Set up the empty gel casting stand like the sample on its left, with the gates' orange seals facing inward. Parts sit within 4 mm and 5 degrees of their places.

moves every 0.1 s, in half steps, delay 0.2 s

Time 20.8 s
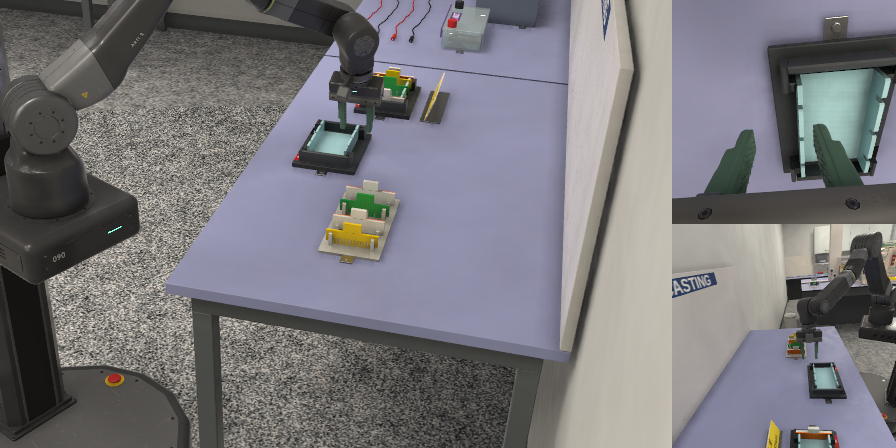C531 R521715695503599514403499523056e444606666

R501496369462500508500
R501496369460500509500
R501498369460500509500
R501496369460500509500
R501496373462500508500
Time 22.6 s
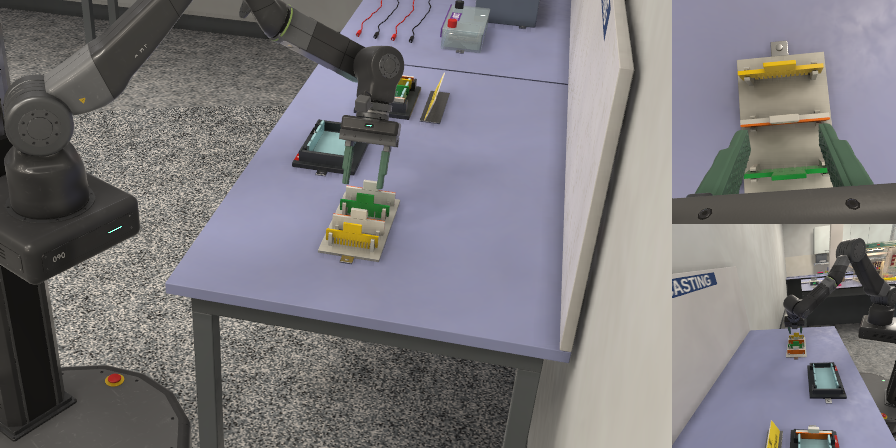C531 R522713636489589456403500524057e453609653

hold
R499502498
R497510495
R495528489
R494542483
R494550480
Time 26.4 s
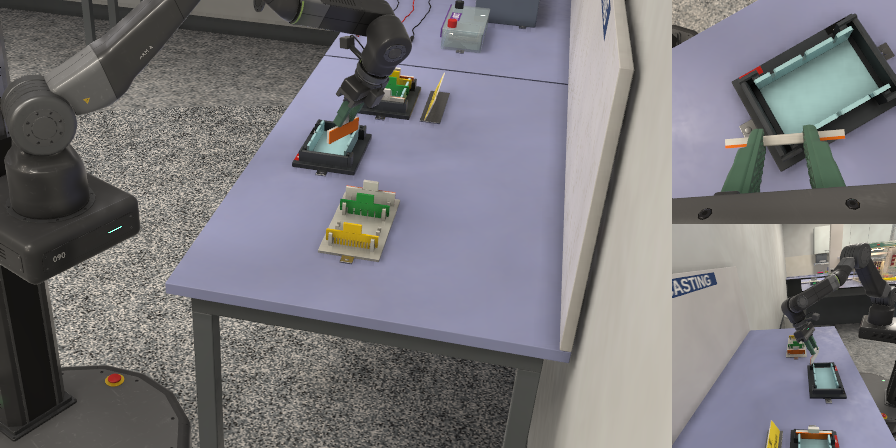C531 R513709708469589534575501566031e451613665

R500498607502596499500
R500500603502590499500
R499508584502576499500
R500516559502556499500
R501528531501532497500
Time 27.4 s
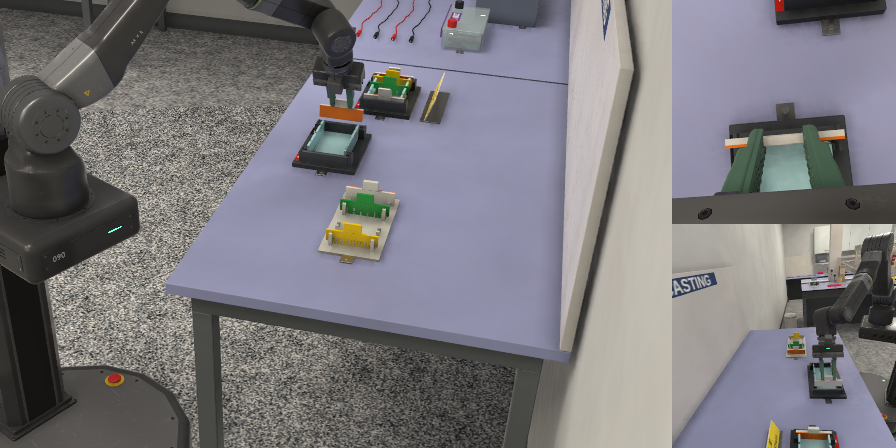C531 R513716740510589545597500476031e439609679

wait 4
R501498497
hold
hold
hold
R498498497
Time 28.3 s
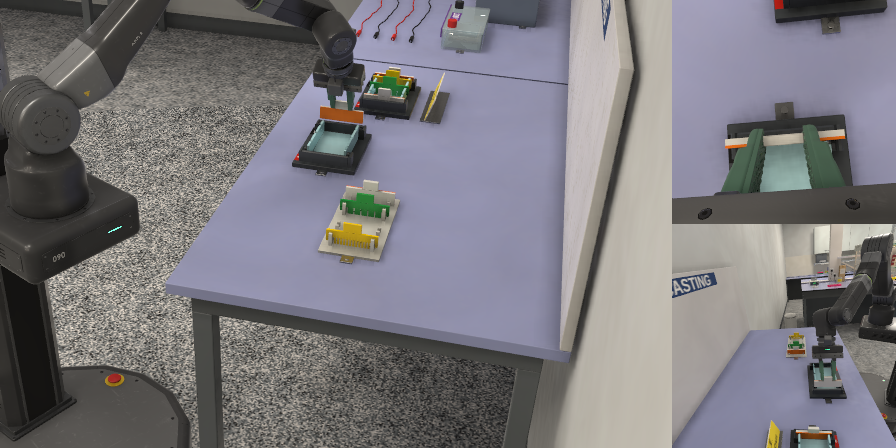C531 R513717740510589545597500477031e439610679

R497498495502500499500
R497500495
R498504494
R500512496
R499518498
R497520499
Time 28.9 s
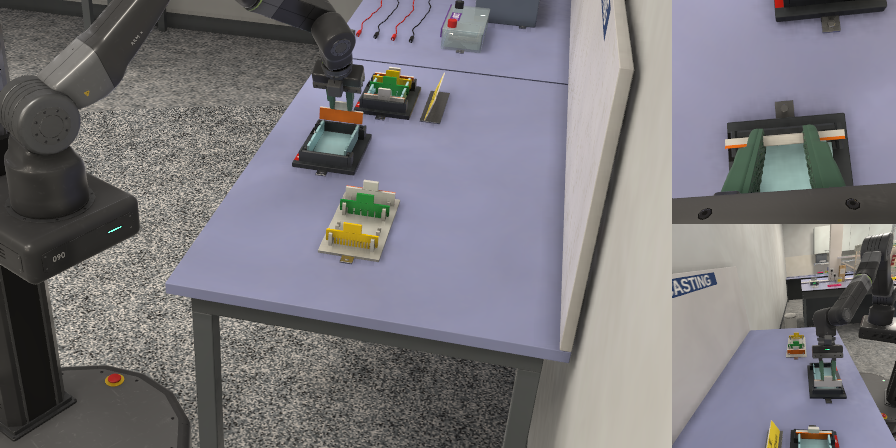C531 R513718739511589545597500477031e439610679

R499520498
R499518498
R499516498
R499510498
R499504498
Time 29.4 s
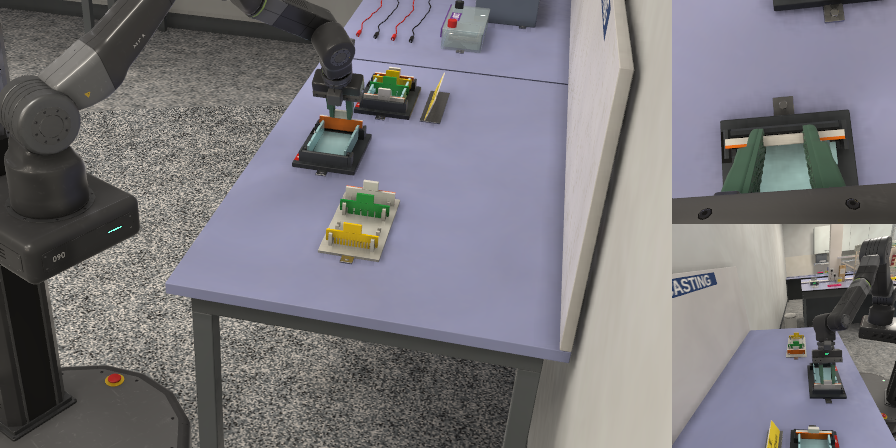C531 R513723739511589545597500477031e441612680

R499500498
hold
hold
R497500499500500500513
hold
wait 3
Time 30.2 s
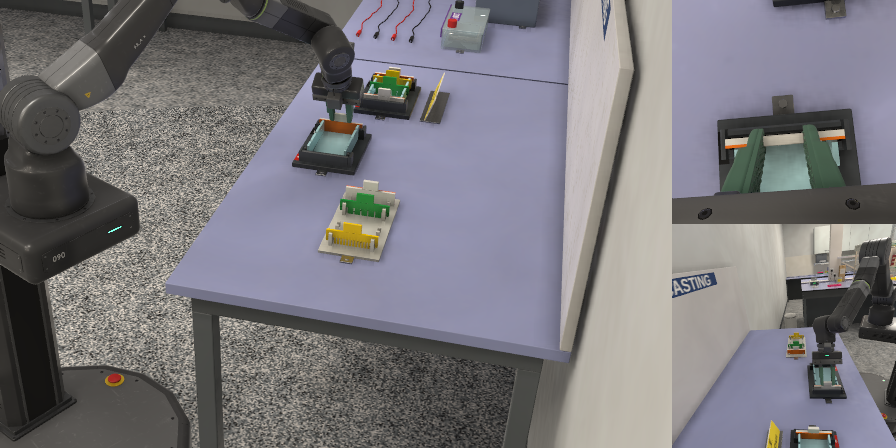C531 R513724739511589545597500476031e441613680

hold
hold
hold
hold
R499490498
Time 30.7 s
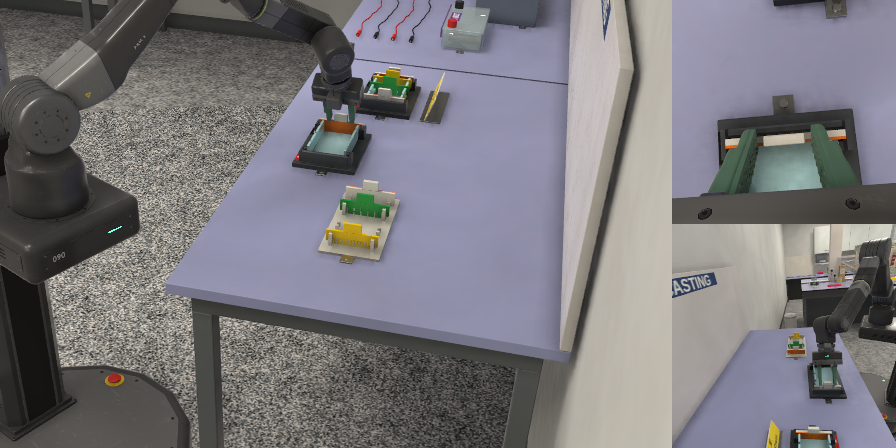C531 R513725739511589545597500477044e441613680

R499480498
R499462498
R499450498
R500450493499498498500
R501462483497494495497
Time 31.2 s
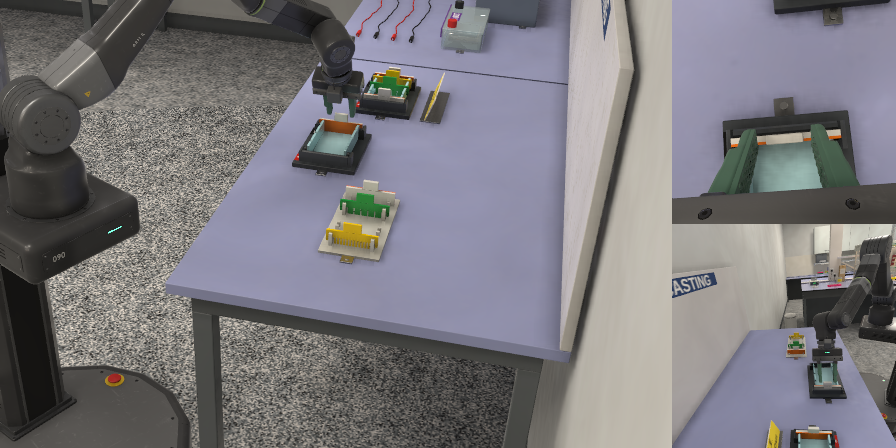C531 R513716739511589545597500477044e439609678

R504480459489480486500
R509492430479466475500
R513502399469450467500
R516502378463440462500
R518504369458436461495
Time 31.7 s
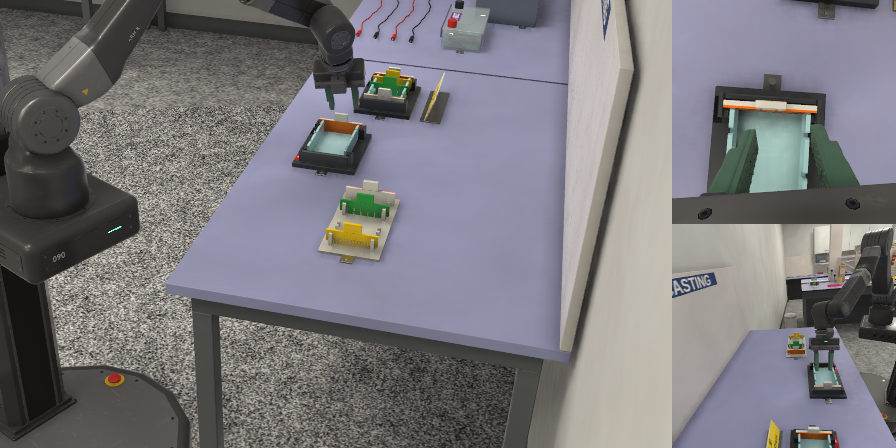C531 R515713725516592536598482502041e437603673

R517502368455434463492
R517502368451434468500
R517500368448434471500
R517500368447434477500
R516500370445434481500
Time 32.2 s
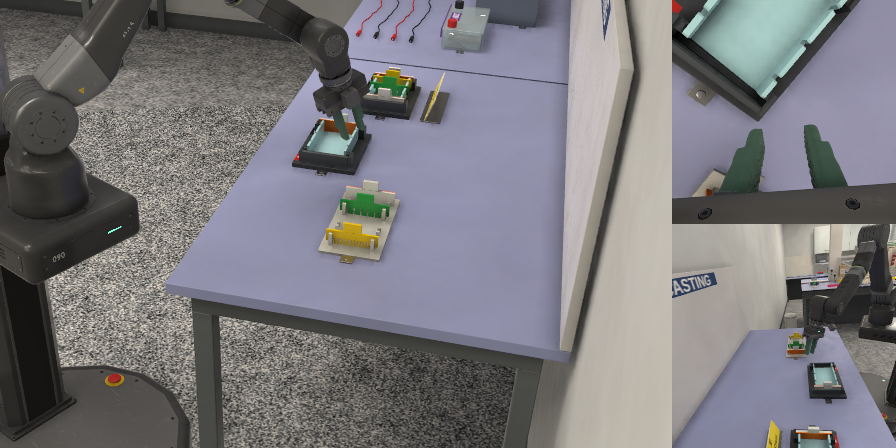C531 R520714690532594511568469566033e435596663

R515500383450442485500
R514500403456452488500
R508500435471470492500
R503498467483484496500
R501498487
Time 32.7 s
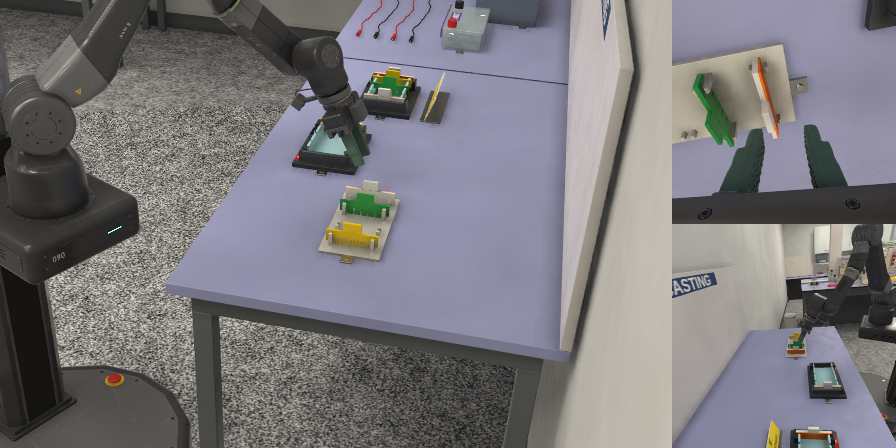C531 R524714663543590491526497597033e437594655

hold
hold
R497498499
hold
hold
R497498499
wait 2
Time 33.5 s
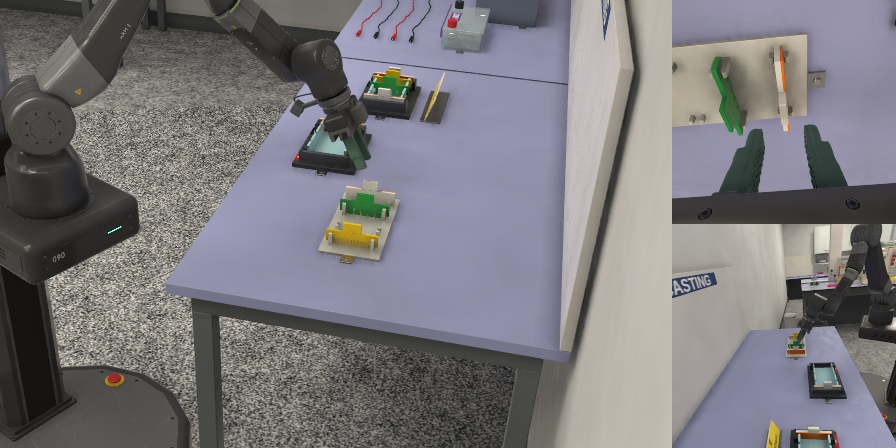C531 R524714661543590490524500597033e437594655

R499504498
R502512499
R508528497
R514542496
R517550494
R516548495499500498467
R509534496
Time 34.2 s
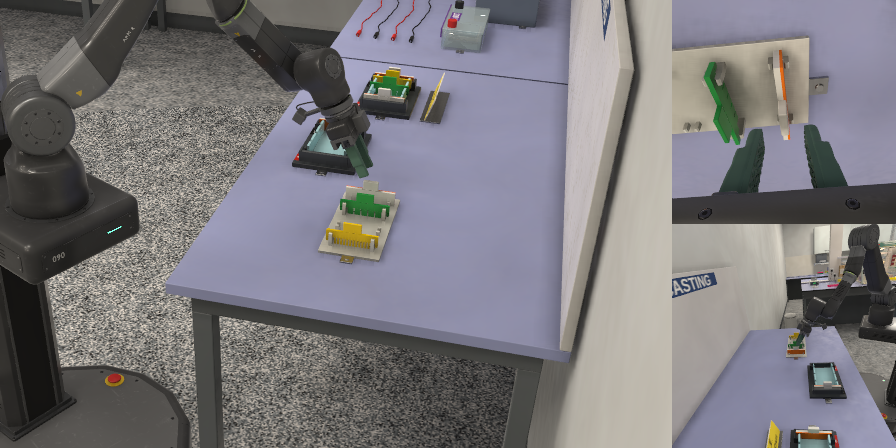C531 R527722661543590490524500597033e443600656

R504518500
R502506499
hold
hold
hold
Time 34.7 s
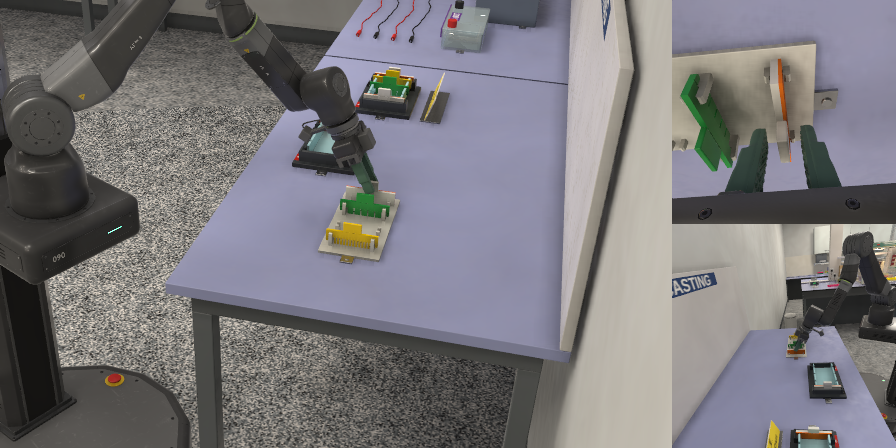C531 R529728660544589489524500597008e447604656

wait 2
R497492499
R497482499
R497460499
R498442501
R496438505
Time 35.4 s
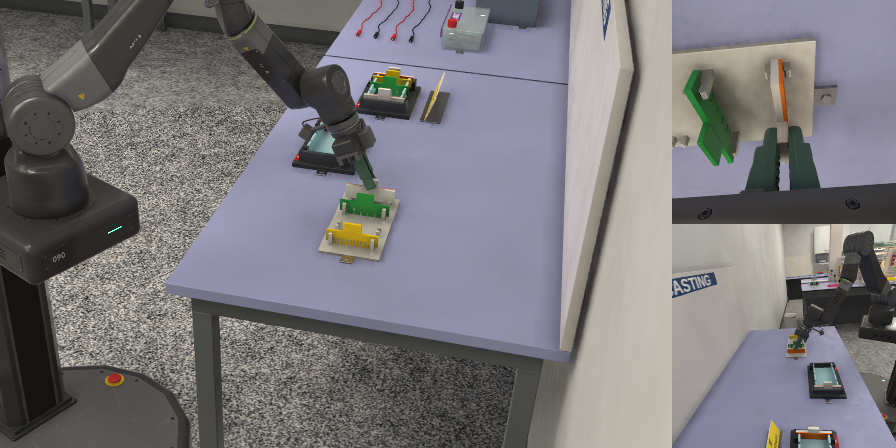C531 R529722660544589489523500597007e445602656

R491448513
R477466534
R462484560
R449494583
R441498600
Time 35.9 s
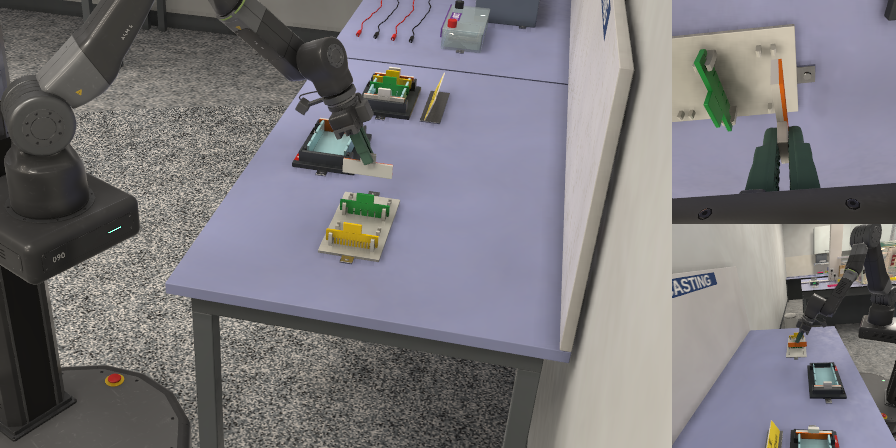C531 R524713668544589489524500597007e437595658

R435498606
R437500605
R444500593
R453504578
R470512550
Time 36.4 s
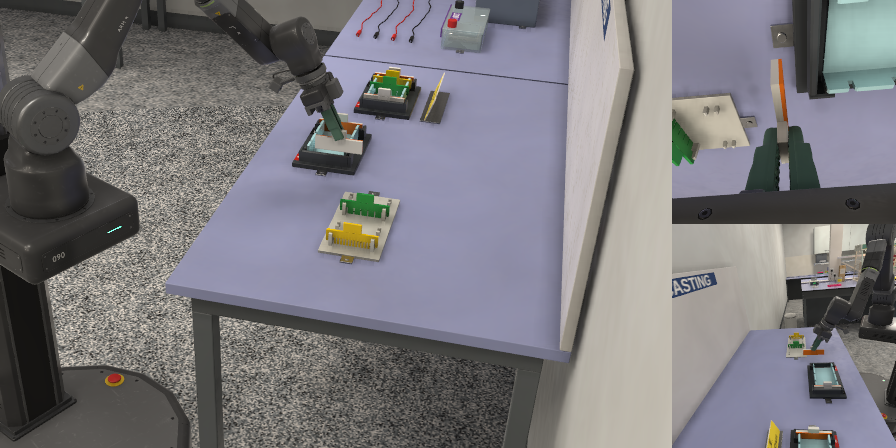C531 R509713694544589489524501597007e427595671

R485520524
R494520506
R497514499
R499506498
hold
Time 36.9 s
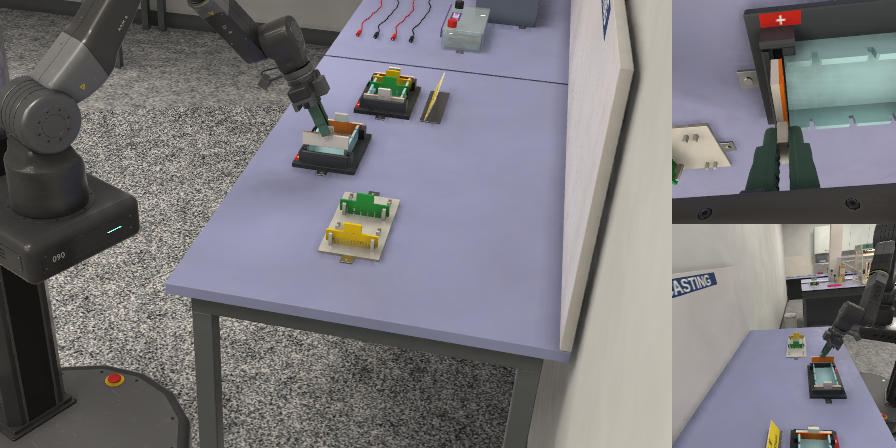C531 R505717702544589489524500597007e427597676

hold
hold
hold
R501500497
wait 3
R500498500
R502498499
R502502499
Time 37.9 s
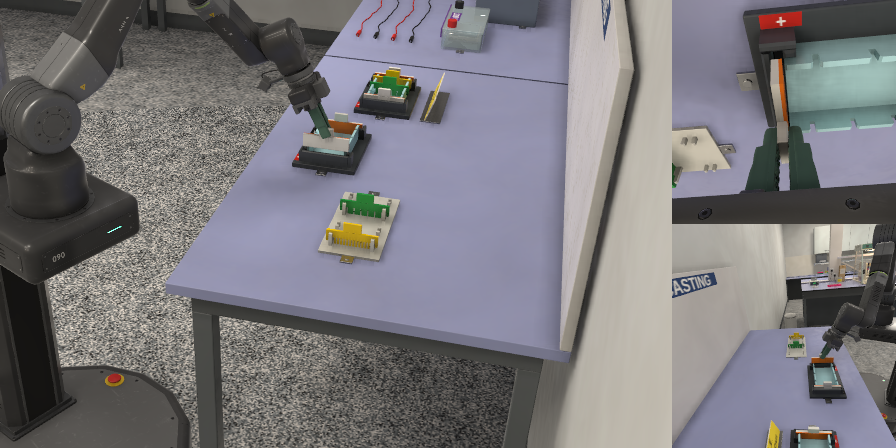C531 R505718702544589489524500597007e427598676

R499508498
R499514498
R499518498
R499520498
R499520498
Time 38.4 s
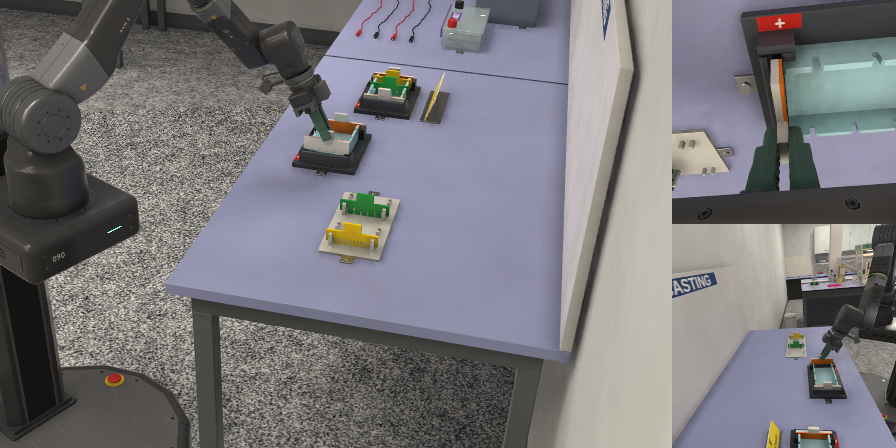C531 R505721702544589489524500597007e428599677

R501522497501498502500
R499514498
R499508498
R499504498
hold
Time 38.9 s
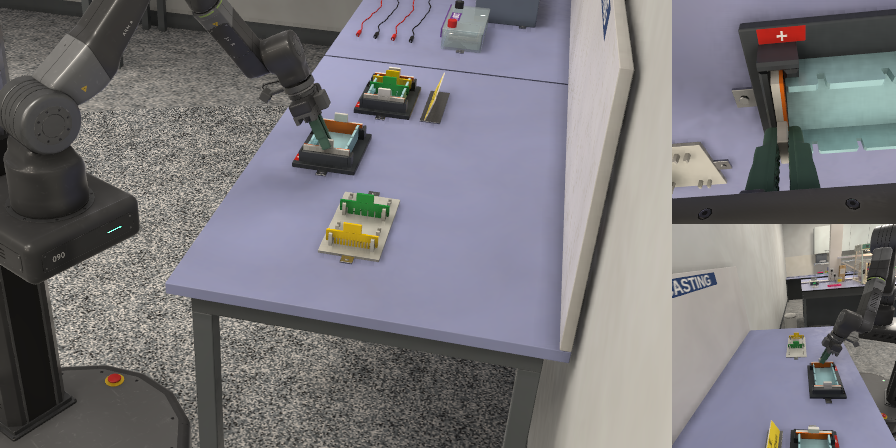C531 R505725702543589490523500597007e430602679

R499500498
hold
hold
R499500498500500500512
hold
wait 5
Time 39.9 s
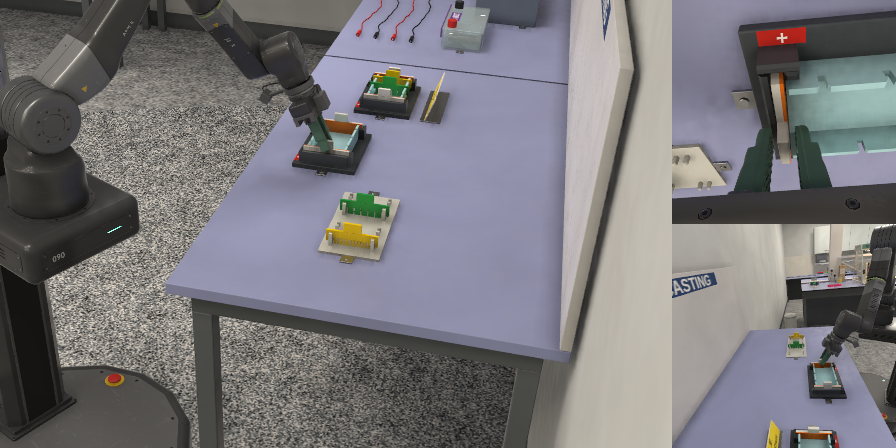C531 R505726702543590490523500597019e431602679

hold
R499492498
R499484498
R499466498
R499450498
R500448496
R502460489500500500503
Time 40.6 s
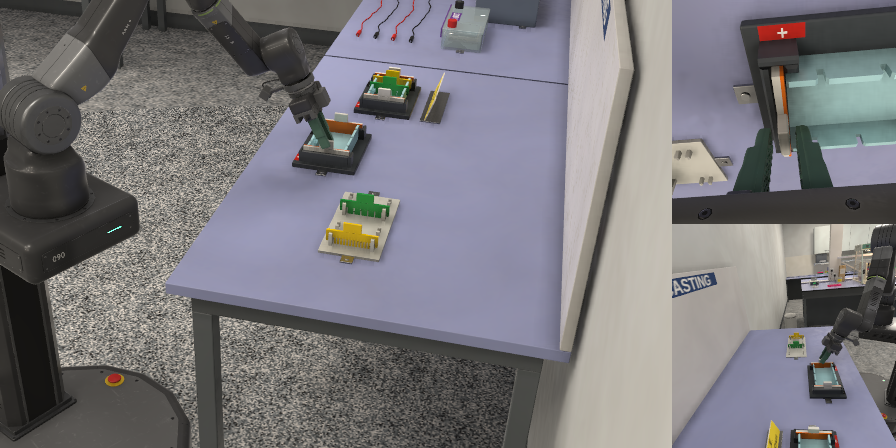C531 R505719702543589490523500597019e428598677

R509476466
R514490441500500500506
R523496414
R529498393500502500507
R532498384
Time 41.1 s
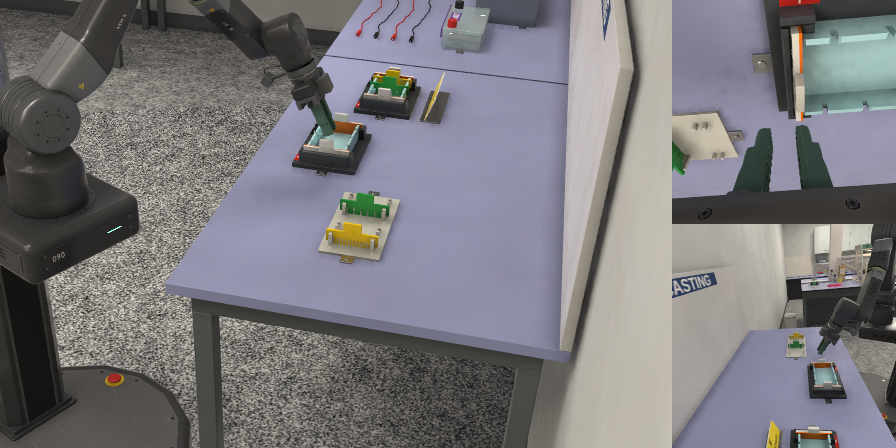C531 R508713690543590490523500597025e427594669

R531498382500500500503
R529498383
R531498385
R526498397
R521498415
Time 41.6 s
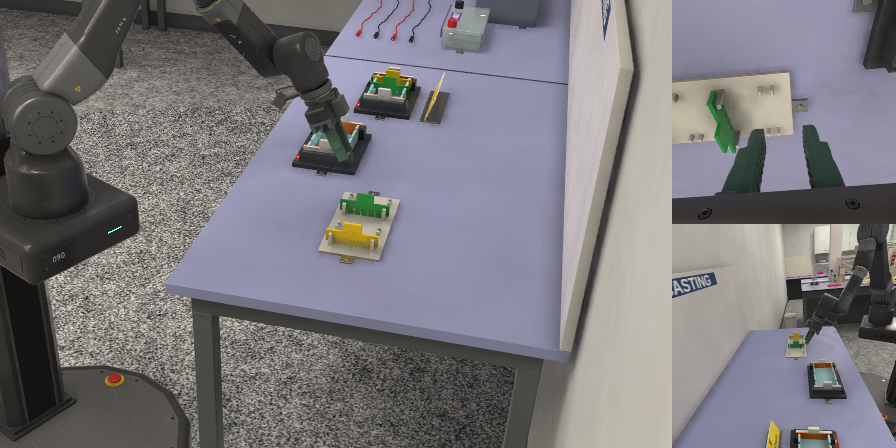C531 R516713663543590490523500597030e433591653

R513498446
R506498472
R501498490
hold
hold
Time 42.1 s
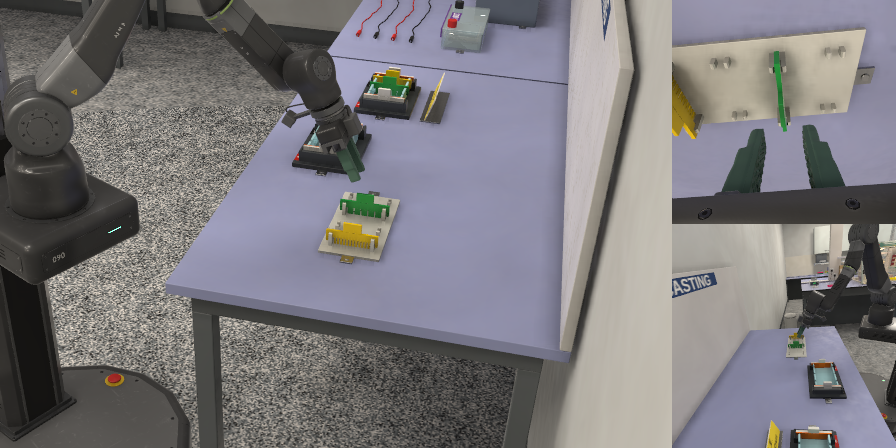C531 R521713647543590490523500597030e436591647

hold
hold
hold
R497498502
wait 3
R499504498
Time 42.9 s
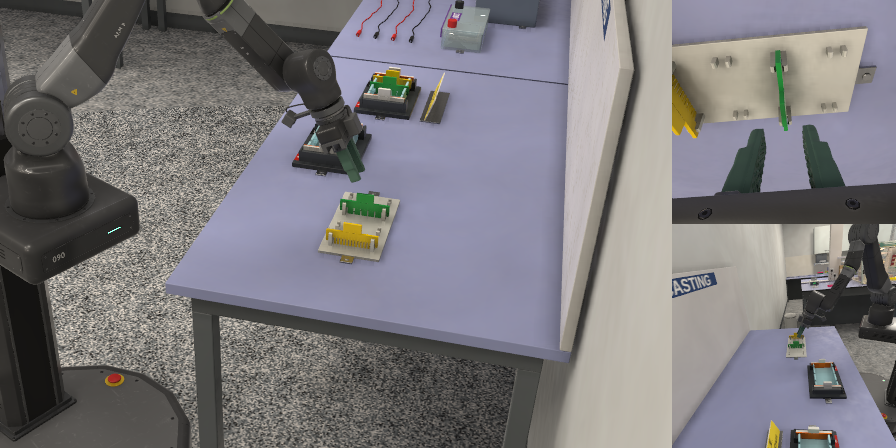C531 R520713647543590490523500597030e436591647

R502512496
R507528496
R514542496
R517552494
R516550495500502500470
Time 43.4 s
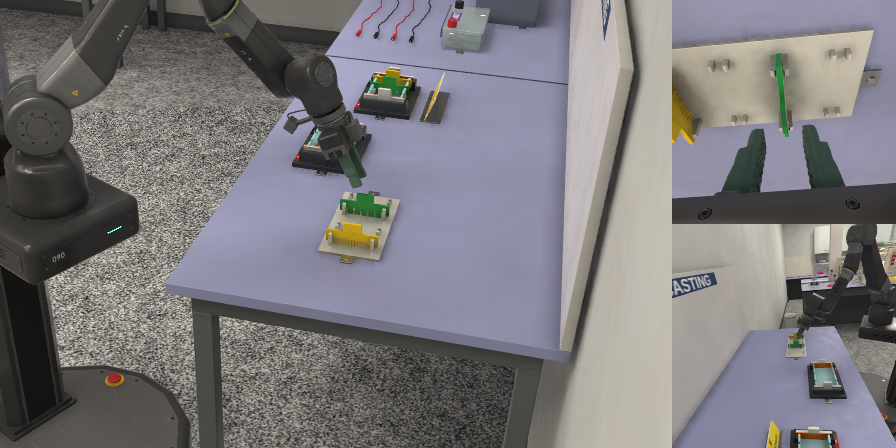C531 R522719646543590490523500597030e440595648

R509534496
R504516500
hold
R499502498
hold
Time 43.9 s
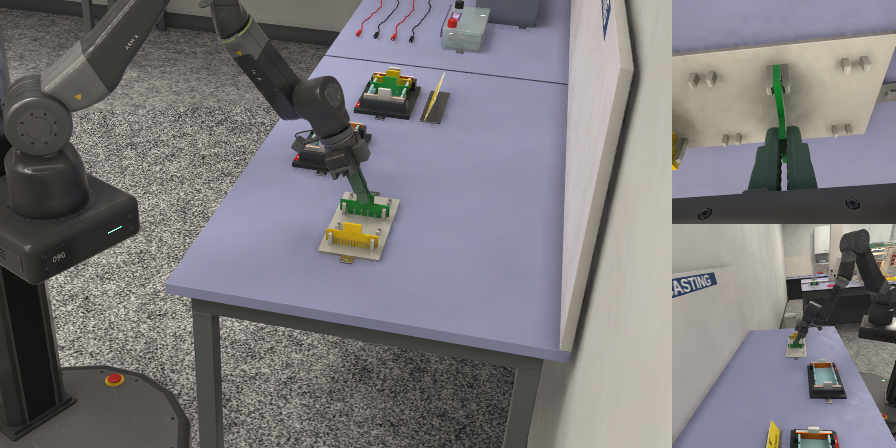C531 R525727646543590489524500597004e446600648

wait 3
R499496498
R497486499
R497462499
R497440499
R497426499
R496424505
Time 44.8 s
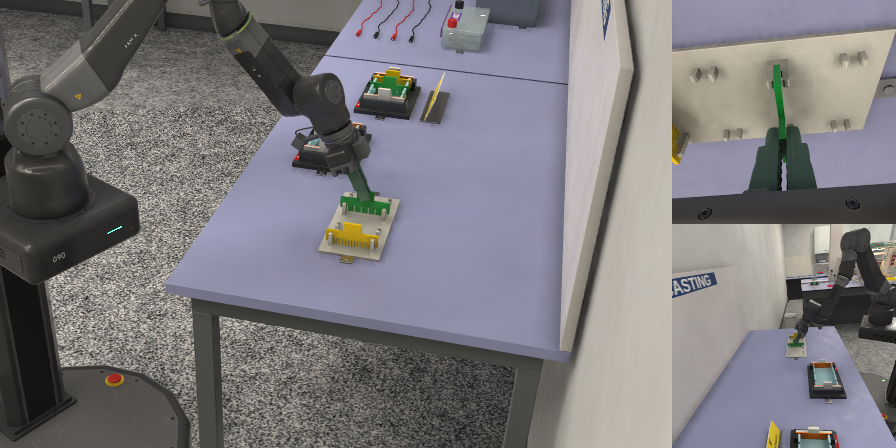C531 R525722646543590489524500597004e442597647

R494440523
R489462545
R482482576
R476492599
R472498616
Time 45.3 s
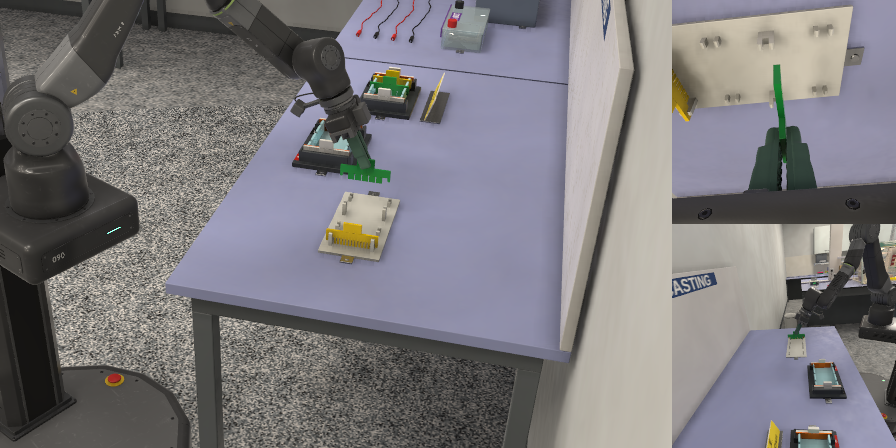C531 R523707655543590489524500597004e433590651

R470500619
R471500621
R473498620
R473498620
R473500620
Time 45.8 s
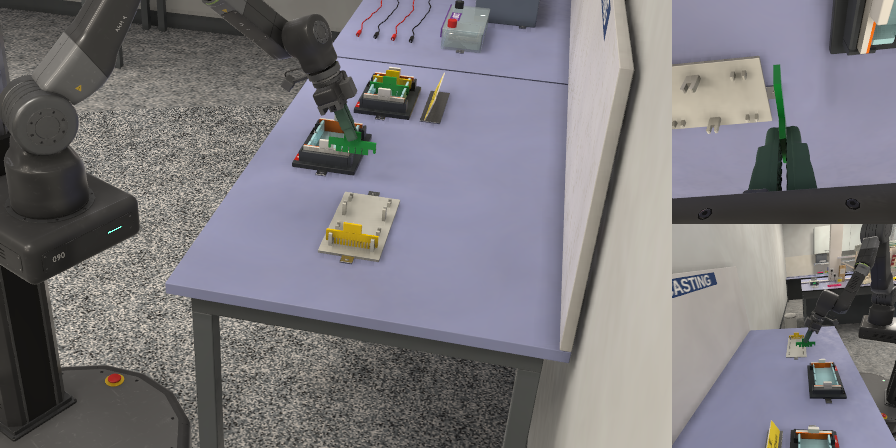C531 R517707683543590489524501597004e429593666

R472502618
R473504610
R479516585
R487528558
R494536528
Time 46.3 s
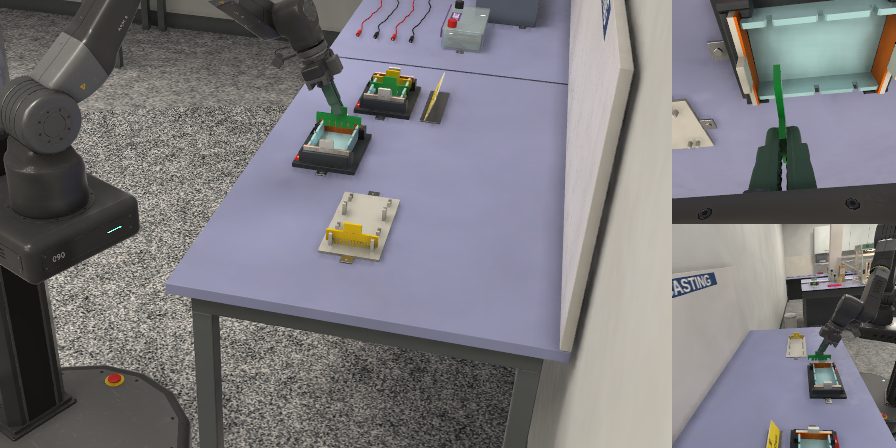C531 R510708715543590489524501597004e425600681

R498536508
R499528498
R499516498
hold
hold
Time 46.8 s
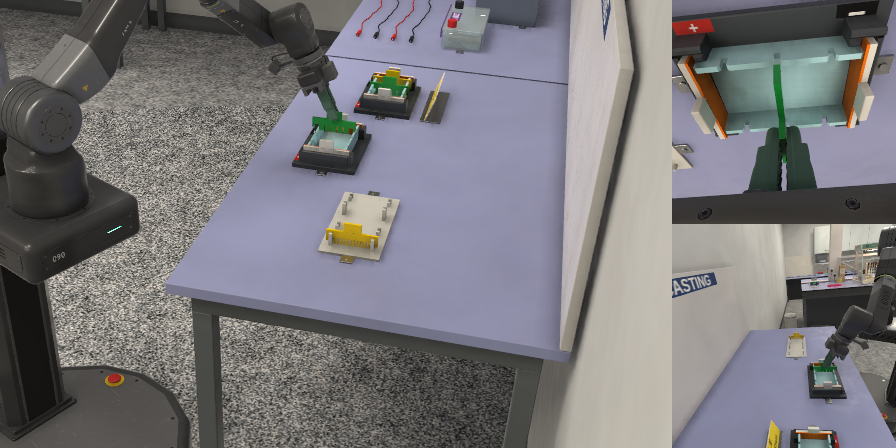C531 R509717720543590489524500597004e427605686

hold
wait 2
R500500496
hold
R501498497
hold
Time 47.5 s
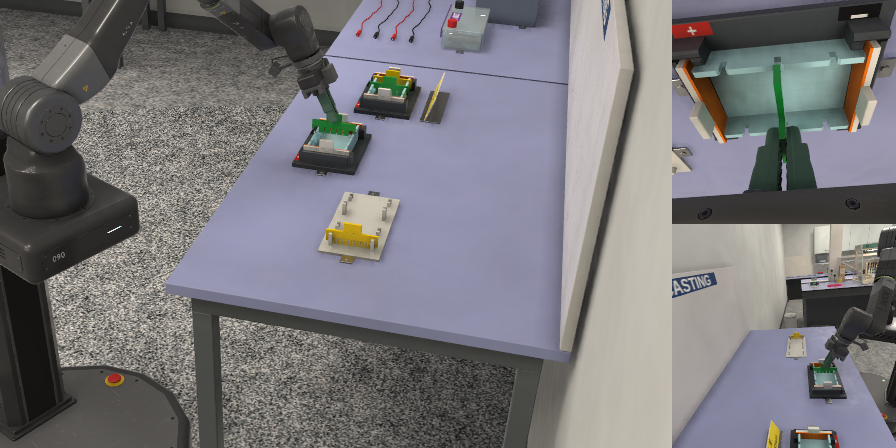C531 R509717720543590489524500597004e427605686

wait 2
R499502498503500501500
R499506498
R501512497
R499518498
R499522498
